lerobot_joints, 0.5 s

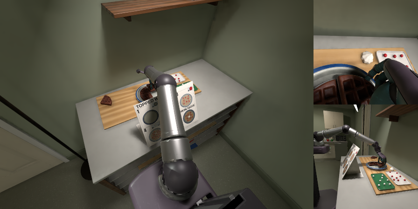R joints 23 76 14 39 -42 42 52, 761 -269 64, -6 6 -100, 66 -75 -9, 35, tips 15 12 124, 15 79 125, 6 45 64, -10 42 57, -22 41 51. Torso joints 744. Base. Camera 11 114 806, 56 -32 -76, -49 -87 0
{"j1.pos": 23.1, "j2.pos": 76.2, "j3.pos": 14.4, "j4.pos": 38.7, "j5.pos": -42.5, "j6.pos": 42.5, "j7.pos": 51.6, "grip.pos": 36, "thumb_x.pos": 14.7, "thumb_y.pos": 11.8, "thumb_z.pos": 124.1, "index_x.pos": 15.1, "index_y.pos": 78.7, "index_z.pos": 125.3, "middle_x.pos": 6.3, "middle_y.pos": 44.6, "middle_z.pos": 63.7, "ring_x.pos": -10.2, "ring_y.pos": 41.5, "ring_z.pos": 57.0, "little_x.pos": -21.7, "little_y.pos": 41.4, "little_z.pos": 51.5, "t1.pos": 743.7, "forward.pos": 0.0, "left.pos": 0.0, "turn_left.pos": 0.0}

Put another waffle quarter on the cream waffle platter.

{"j1.pos": 22.7, "j2.pos": 77.5, "j3.pos": 13.4, "j4.pos": 39.4, "j5.pos": -42.8, "j6.pos": 40.6, "j7.pos": 53.1, "grip.pos": 20, "thumb_x.pos": 15.0, "thumb_y.pos": 20.1, "thumb_z.pos": 123.5, "index_x.pos": 15.7, "index_y.pos": 71.5, "index_z.pos": 124.6, "middle_x.pos": 6.3, "middle_y.pos": 44.7, "middle_z.pos": 63.8, "ring_x.pos": -10.4, "ring_y.pos": 41.7, "ring_z.pos": 56.9, "little_x.pos": -21.2, "little_y.pos": 41.0, "little_z.pos": 51.7, "t1.pos": 743.7, "forward.pos": 0.0, "left.pos": 0.2, "turn_left.pos": 0.0}
